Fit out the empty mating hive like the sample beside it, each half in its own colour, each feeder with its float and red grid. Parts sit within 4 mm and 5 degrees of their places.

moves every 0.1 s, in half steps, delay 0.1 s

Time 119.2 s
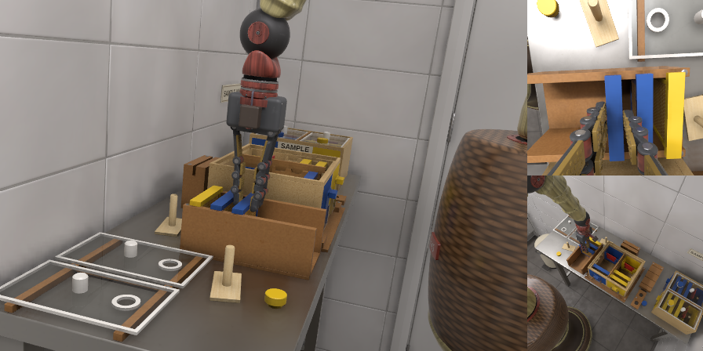C515 R501564467500600500403500526020e550403454

hold
hold
R502482499
R502458499
R501438502
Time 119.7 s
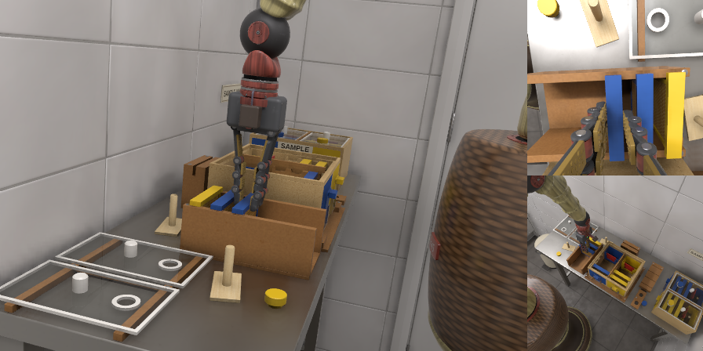C515 R501562467500600500403500526019e552401454

R503428501
R503426501
R501426502
R503424505
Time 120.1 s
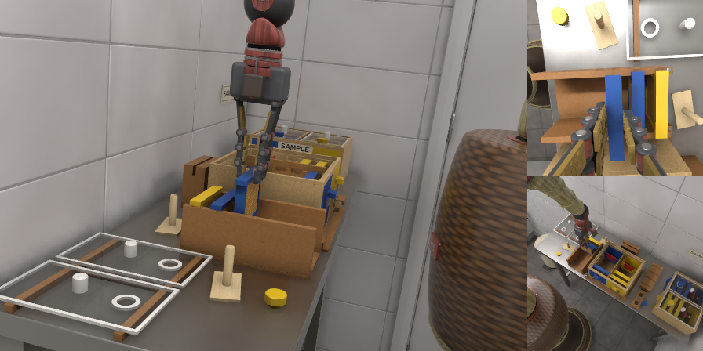C515 R501548467499600500403499526019e561392451

R507414510
R516414528502500499500
R532424553504500499500
R547444575506500498500
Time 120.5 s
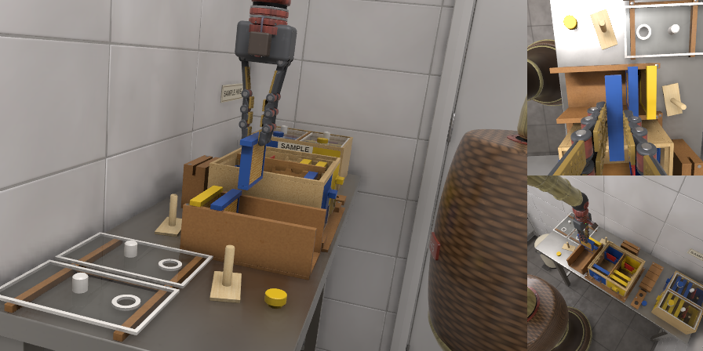C515 R503531471499600501403499526019e573383451

R553464587508500497500
R555480594508502497500
R554488596509502496500
R551500589509500496500
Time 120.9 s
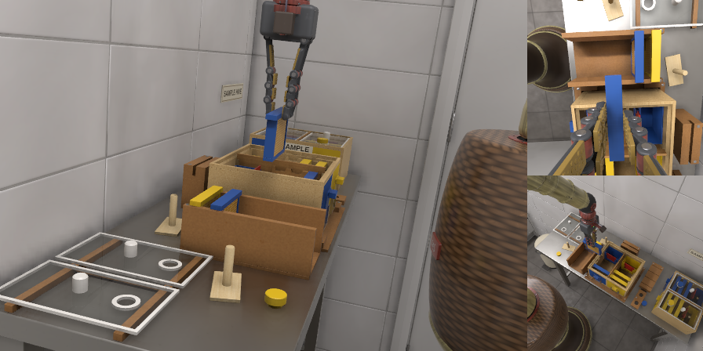C515 R513525486500600505404499526019e579380454

R548522576508500497500
R535542554506500498500
R519554528
R506546508
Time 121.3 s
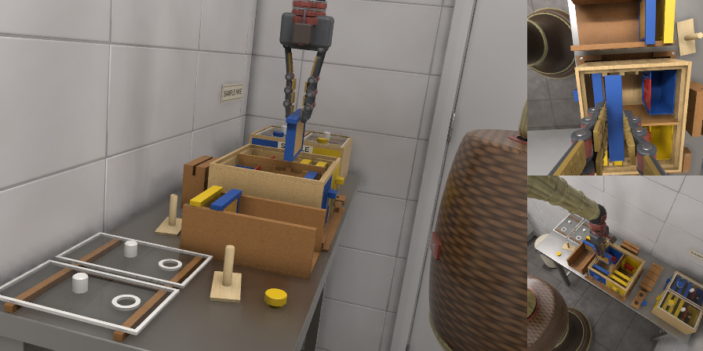C515 R522529502502600509404500527019e581382460

R502524499
hold
hold
hold
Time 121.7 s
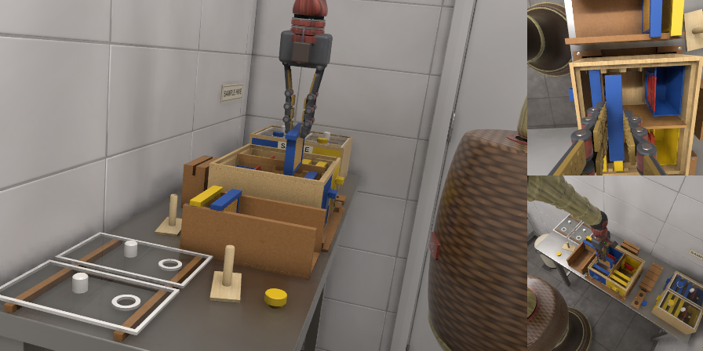C515 R522535503502599510404500526019e577385462

R502498499
hold
R501500497
hold
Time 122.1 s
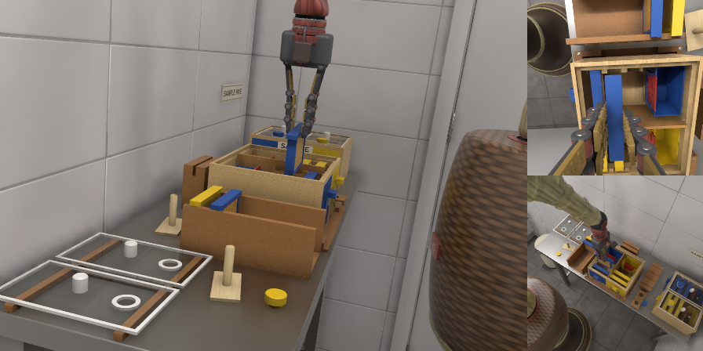C515 R523535503502600510404500526019e577385463

hold
hold
R502512499
R502528499
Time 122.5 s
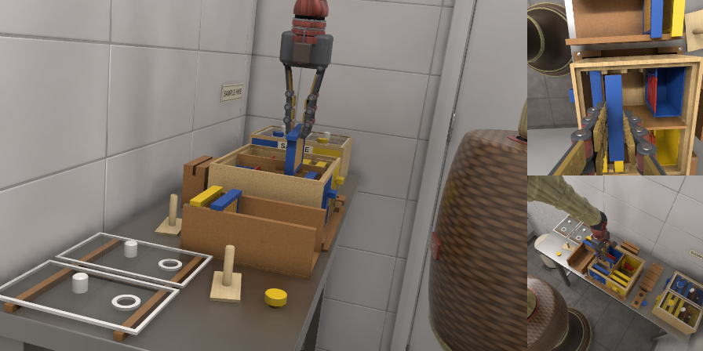C515 R522537503502600510404499526019e576385463

R501526494
R498516494
R502524499495500503500
R506542508488498503500
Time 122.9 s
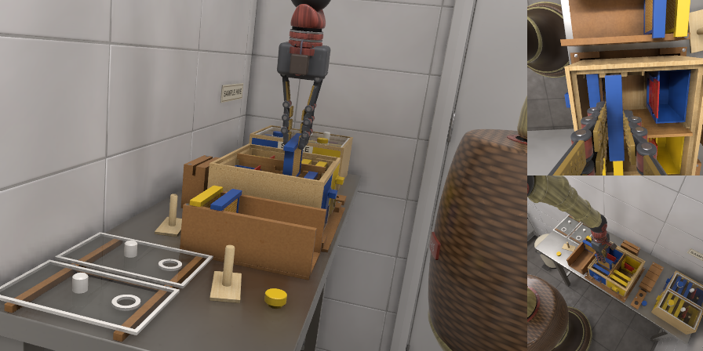C515 R522543503502600509404499526020e573388465

R505554511486500505500
R501554509489500505500
R503540505
R504522502498500501500
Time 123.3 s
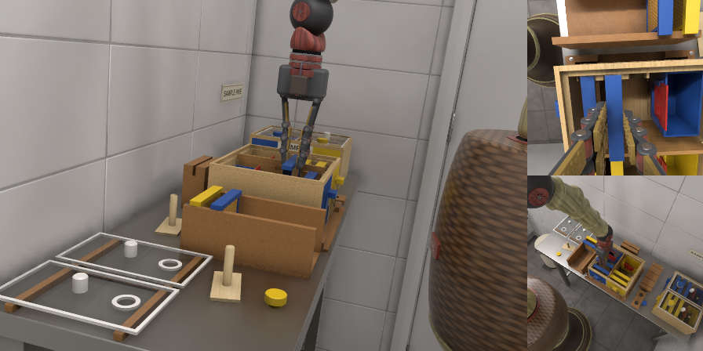C515 R522554505499600500403499526019e568395473

R504512502
R503512501
R503516498
R502518496
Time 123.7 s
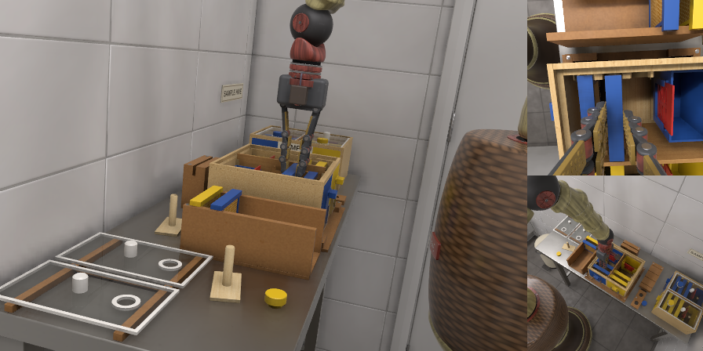C515 R523557505499600500404499526019e567397475

R504512495
hold
R503498498
hold
